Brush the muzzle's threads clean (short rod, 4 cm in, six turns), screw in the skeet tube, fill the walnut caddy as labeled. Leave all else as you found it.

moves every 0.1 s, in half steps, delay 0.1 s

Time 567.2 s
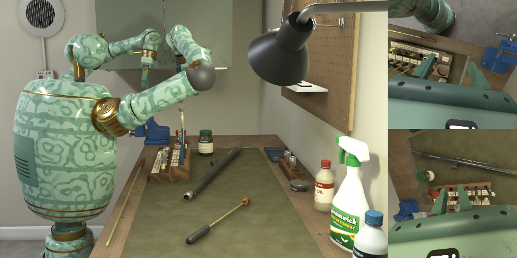C511 R495547644527593525509524403024e500524565 L442551714483596478484519597072e381520730

L545520497486440511500
L545520497487440510500
L546518495487440510500
L548520497486440511500
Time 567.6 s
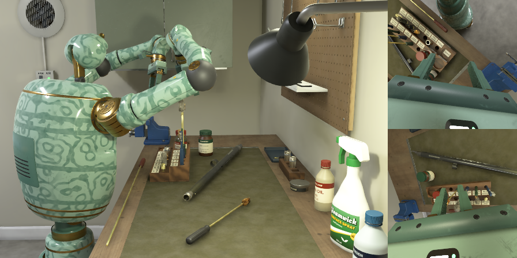C511 R495547644527593525509524403024e500524565 L451555714488592463447525581072e389528730

L549522499485440514500
L550522500485440514500
L552524499486440511500
L553526498486440511500
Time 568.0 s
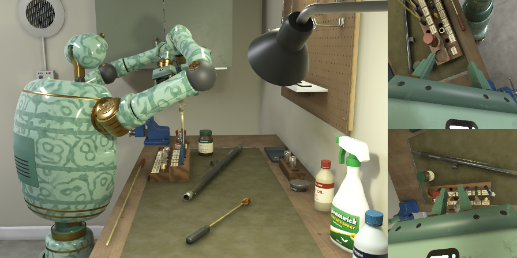C511 R495547644527593525509524403024e500524565 L462560714498587450415525546072e395537729

L556526498484440512500
L559528499484440512500
L562534499484440512500
L566538501484438512500
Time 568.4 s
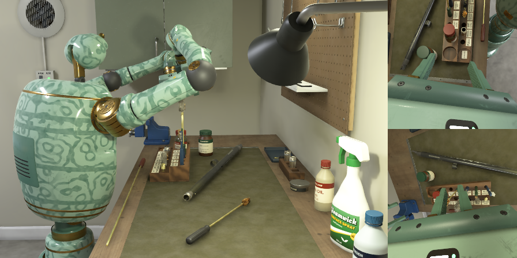C511 R495547644527593525509524403024e500524565 L474566713515581443402518501072e400545728

L568542502483440510500
L571550502484440509500
L572556499486440511500
L558556497489448508500
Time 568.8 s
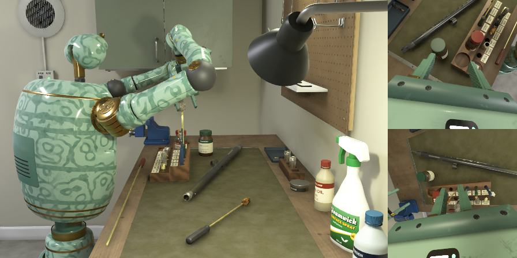C511 R495547644527593525509524403024e500524565 L489577714533576444410507456072e404555725

L542550493491458504500
L522530496496476501500
L504508499498492501500
hold
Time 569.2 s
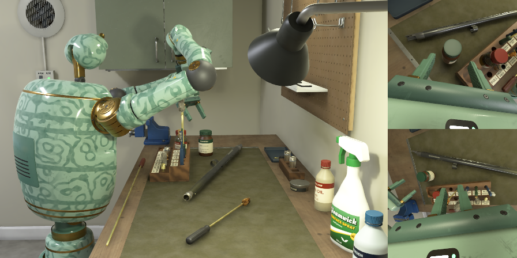C511 R495547644527593525509524403024e500524565 L497585713543574449424500435072e404561724

hold
L517520475502500499500
L533542453
L536552448
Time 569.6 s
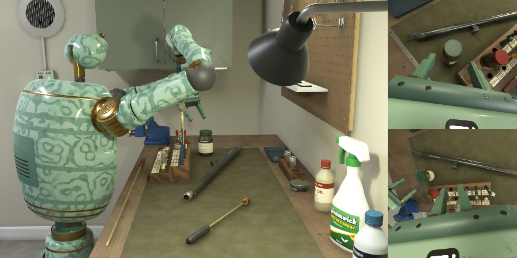C511 R495547644527593525509524403024e500524565 L500590708543574449424500435072e407564722

L532546459
L521536472
L514524482
L507514490
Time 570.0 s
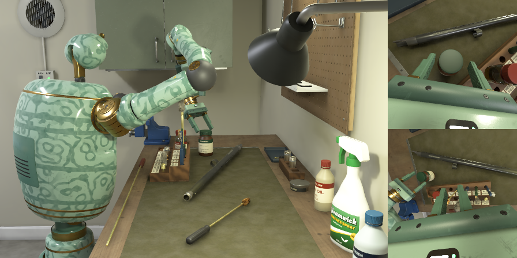C511 R495547644527593525509524403024e500524565 L506598702544574449424500435072e411567716

L502508493
L500502497
hold
L500498500
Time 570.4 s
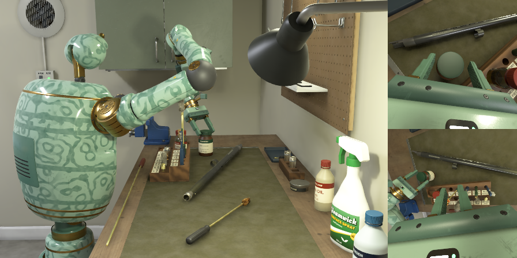C511 R495547644527593525509524403024e500524565 L506599701544574449424500435072e412567715

L500498500500500500460
L499498498500500500460
L499498498500500500460
L499500498500500500490
L499500498500500500490
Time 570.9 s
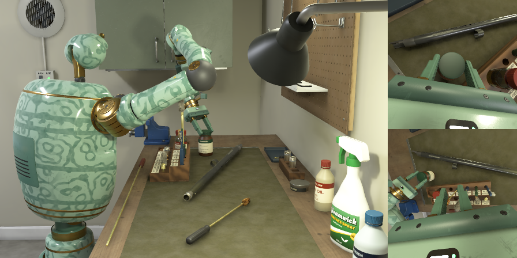C511 R495547644527593525509524403024e500524565 L506599701544574449424500435053e412567715

L499500498500500500490
hold
hold
hold
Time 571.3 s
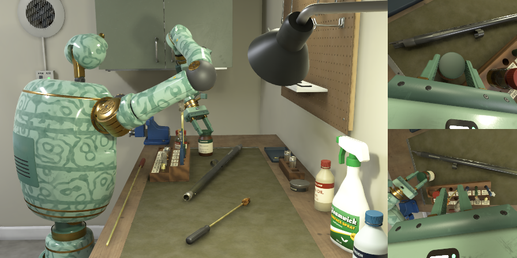C511 R495547644527593525509524403024e500524565 L506599701544574449424500435053e412567715

hold
L500488500
L497474500
L492448499500502500500
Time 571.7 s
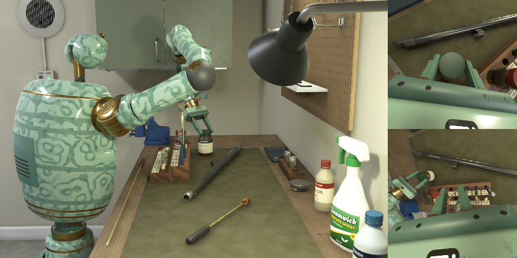C511 R495548644527593525509524403024e500524565 L507598701543574449424500435053e412566715

L480428500502504499500
L454416499503508498500
L423418497503510498500
L399436498500510500500
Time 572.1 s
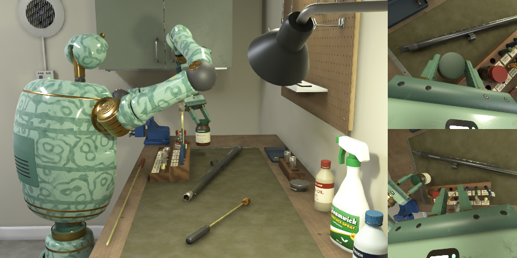C511 R496547644527593525509524403024e500524565 L497581701542575449421502438053e405561724

L390458497497508502500
L415500496497506502500
L450534497
L480532497
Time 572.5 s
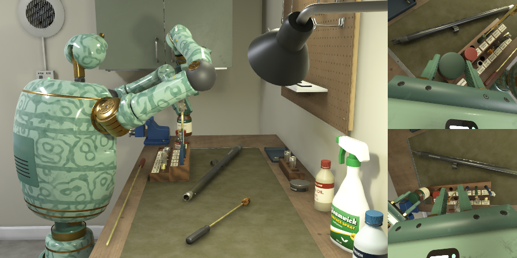C511 R495547644527593525509524403024e500525565 L480578700540575447419501441053e392567735

L493512498498502501500
hold
hold
hold
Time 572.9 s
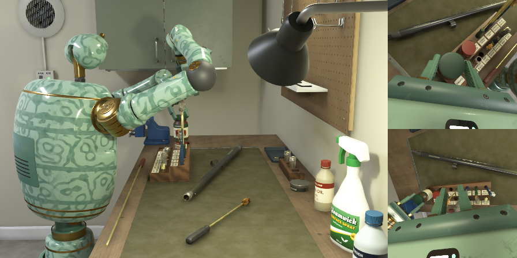C511 R495547644527593525509524403024e500524565 L479581700538575446419500442053e391568735

hold
L504504495
L506512491
L504516489
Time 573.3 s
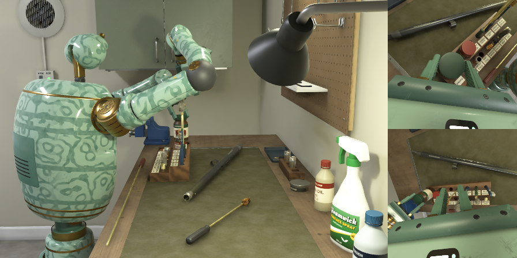C511 R495547644527593525509524403024e500524565 L480582699539575446419500442053e392568735

L502514493
L500514497e499518496
L499514498
hold
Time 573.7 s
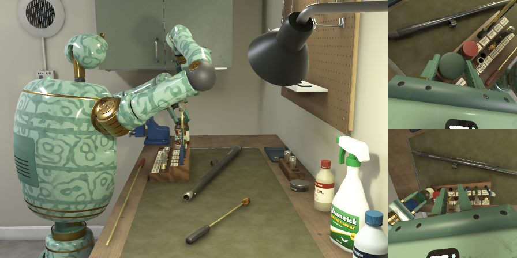C511 R495547644527593525509524403024e500524565 L480586698539575446419500442053e392572734

L497502500
L497498500
hold
L499500498
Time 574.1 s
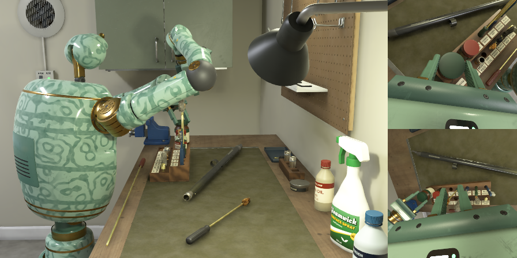C511 R495547644527593525509524403024e500524565 L480587698539575446419500442053e392572734

L499510498
L499520498
L498516501
L498506501500500500510
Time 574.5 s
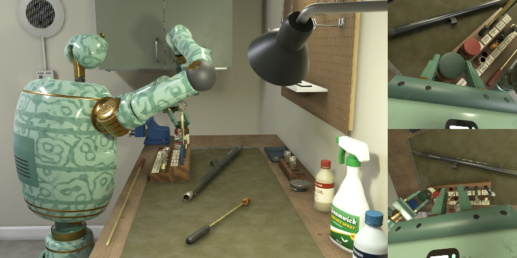C511 R495547644527593525509524403024e500524565 L480590698539575446419500442053e391574734

L499500498500500500508
L499498498
hold
hold
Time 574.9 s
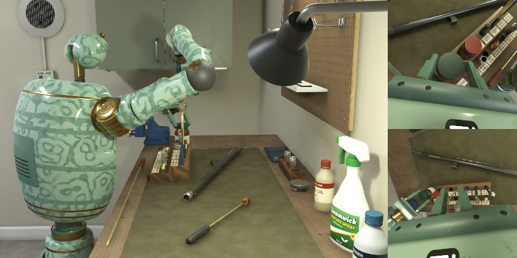C511 R495547644527593525509524403024e500524565 L480590698539575446419500442061e391574734

hold
hold
hold
R526510485499502498540 L495492506
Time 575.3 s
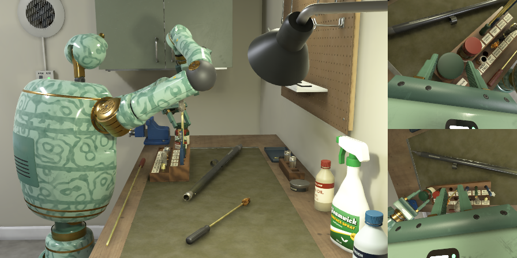C511 R495547644527593525509524403024e500524565 L480590698539575446419500442061e391574734

R556522468496506498540 L490480513
R578538454495510496540 L485468521
R588550447494510495532 L479454528
R593558444491512494500 L473428535
